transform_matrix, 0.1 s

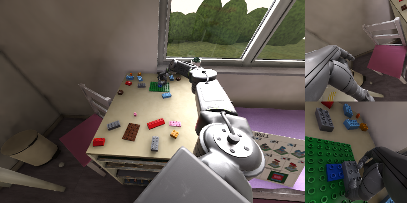R 580 -611 837, 3 2 -100, 100 -4 3, 17, tips 14 19 90, 15 59 91, 5 38 53, -8 35 47, -18 35 43. L 510 250 1120, 0 0 -100, -92 39 0, 61, tips 13 11 103, 13 -89 104, 5 -36 63, -8 -34 56, -18 -33 50. Base. Head -44 43. Camera 112 -57 1297, 53 -51 -68, -69 -72 0
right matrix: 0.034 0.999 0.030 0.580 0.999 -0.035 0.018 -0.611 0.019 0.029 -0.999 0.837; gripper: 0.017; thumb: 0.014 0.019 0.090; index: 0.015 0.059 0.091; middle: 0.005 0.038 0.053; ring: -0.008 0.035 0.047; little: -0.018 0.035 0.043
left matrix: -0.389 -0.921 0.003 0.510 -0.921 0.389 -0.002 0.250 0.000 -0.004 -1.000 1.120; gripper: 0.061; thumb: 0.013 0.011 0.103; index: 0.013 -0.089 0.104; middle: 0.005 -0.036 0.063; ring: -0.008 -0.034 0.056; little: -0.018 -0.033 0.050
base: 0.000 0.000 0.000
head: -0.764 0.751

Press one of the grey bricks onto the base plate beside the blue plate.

right matrix: 0.034 0.999 0.028 0.580 0.999 -0.035 0.018 -0.612 0.019 0.027 -0.999 0.838; gripper: 0.001; thumb: 0.014 0.027 0.088; index: 0.016 0.049 0.088
left matrix: -0.389 -0.921 0.003 0.510 -0.921 0.389 -0.001 0.249 0.000 -0.003 -1.000 1.120; thumb: 0.013 0.010 0.103; index: 0.014 -0.089 0.104; middle: 0.005 -0.037 0.063; ring: -0.009 -0.034 0.056; little: -0.018 -0.033 0.051
